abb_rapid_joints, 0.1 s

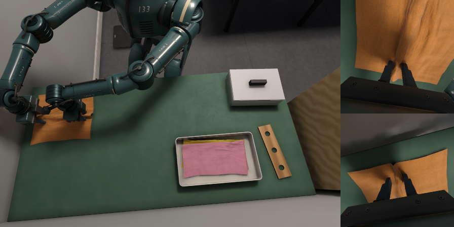R joints 91 17 -94 38 -86 88 -100, 639 -214 13, 0 0 -100, -86 -51 0, 31. L joints 89 -7 -89 46 88 -90 -5, 551 -57 13, 0 0 -100, -85 -53 0, 26. Torso joints 250. Base. Camera 625 428 798, -30 -16 -94, -44 90 -1
T_ROB_R: MoveAbsJ [90.8,17.0,-94.0,37.5,-86.4,88.3,-100.0], vmax, fine, tool0;
T_ROB_R: g_MoveTo 31.4;
T_ROB_L: MoveAbsJ [88.9,-7.2,-88.7,45.9,88.0,-90.2,-5.2], vmax, fine, tool0;
T_ROB_L: g_MoveTo 25.7;
Set_torso [250.3];
Set_base [0.0,0.0,0.0];

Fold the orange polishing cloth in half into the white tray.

T_ROB_R: MoveAbsJ [90.4,16.8,-94.1,37.0,-86.4,88.1,-100.3], vmax, fine, tool0;
T_ROB_R: g_MoveTo 32.0;
T_ROB_L: MoveAbsJ [88.4,-7.3,-88.7,45.6,88.1,-90.0,-5.4], vmax, fine, tool0;
T_ROB_L: g_MoveTo 32.4;
Set_base [0.0,0.2,0.0];
